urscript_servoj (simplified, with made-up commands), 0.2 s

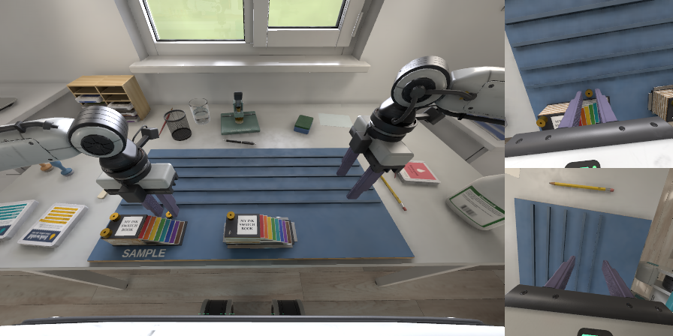R joints 108 57 -105 113 -81 86 -36, 418 -256 87, 0 0 -100, -100 -1 0, 66. L joints 90 59 -93 127 88 -88 68, 358 229 39, 0 0 -100, 1 -100 0, 32. Torso joints 237. Base. Head 0 49. Camera 148 0 454, 66 0 -75, 0 -100 0
right: servoj([1.8830, 0.9886, -1.8388, 1.9731, -1.4134, 1.4998, -0.6263])
right: rq_move(123)
left: servoj([1.5779, 1.0379, -1.6286, 2.2160, 1.5421, -1.5273, 1.1931])
left: rq_move(192)
set_torso([0.237])
set_base([0.000, 0.000, 0.0000])
set_head([0.0009, 0.8495])

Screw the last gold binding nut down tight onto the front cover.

left: servoj([1.5515, 1.0352, -1.6418, 2.2104, 1.5101, -1.5067, 1.1922])
left: rq_move(228)
set_base([0.000, 0.000, -0.0002])
